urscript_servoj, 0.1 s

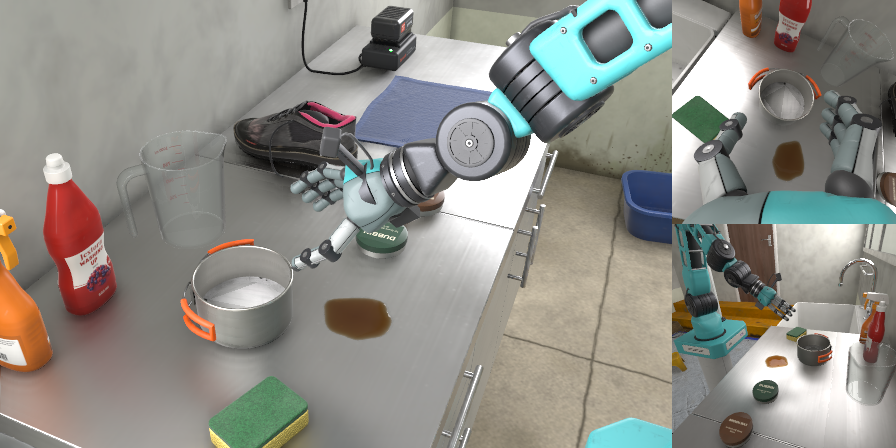R joints 22 11 136 -23 -14 46, 488 -66 183, 79 8 -61, 31 -91 27, 80, tips 0 -48 122, 19 47 124, 0 47 124, -19 47 124. Camera 213 484 619, 33 -75 -58, -92 -40 0
servoj([0.3842, 0.1864, 2.3775, -0.3953, -0.2508, 0.7992])
rq_move(62)
set_thumb([0.000, -0.048, 0.122])
set_index([0.019, 0.047, 0.124])
set_middle([0.000, 0.047, 0.124])
set_ring([-0.019, 0.047, 0.124])

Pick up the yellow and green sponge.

servoj([0.3891, 0.2330, 2.3334, -0.4783, -0.1271, 0.6859])
rq_move(61)
set_thumb([0.000, -0.049, 0.122])
set_index([0.019, 0.047, 0.123])
set_middle([0.000, 0.047, 0.123])
set_ring([-0.019, 0.047, 0.123])
